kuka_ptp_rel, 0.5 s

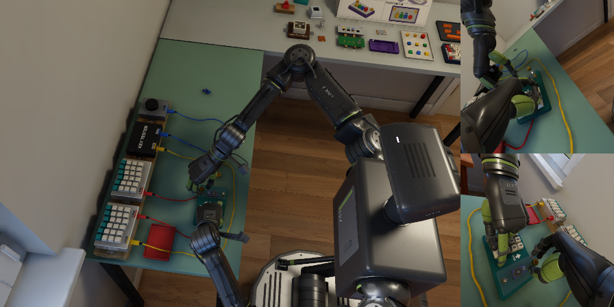R joints 109 52 -128 111 72 -28 33, 490 -171 55, 2 4 -100, 80 60 4, 21, tips 15 28 124, 24 65 125, 6 65 125, -10 40 66, -22 39 60. L joints 44 11 -49 92 64 -75 -31, 438 -76 12, 1 -11 -99, -7 99 -11, 0, tips 33 -78 94, 29 -110 121, 6 -40 64, -10 -38 59, -22 -38 55. Torso joints 406. Base. Camera 379 390 1140, 3 -55 -84, -99 -12 4

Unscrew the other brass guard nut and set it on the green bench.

R: PTP_REL {A1 -15.14, A2 -6.61, A3 20.24, A4 6.33, A5 -23.85, A6 -45.16, A7 56.31}
L: PTP_REL {A1 0.16, A2 0.07, A3 0.14, A4 0.22, A5 0.15, A6 -0.25, A7 0.17}
SET_torso({t1 -2.4})
